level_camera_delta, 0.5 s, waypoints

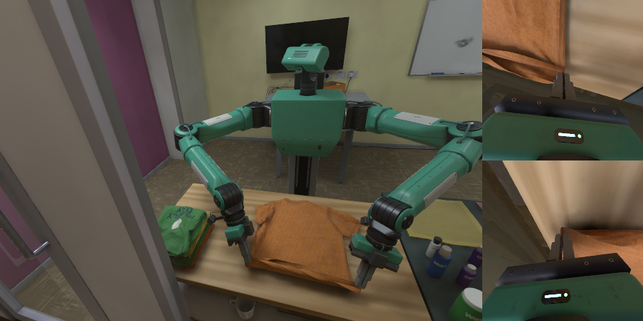R -22 615 481, 24 88 -41, 25 36 90, 4. L 284 610 384, -33 90 -28, 91 23 -35, 2. Base. Camera 1458, -3 48 88, 100 7 0

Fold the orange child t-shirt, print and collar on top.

R494511481499500501499 L495511480498500500498 B500500500
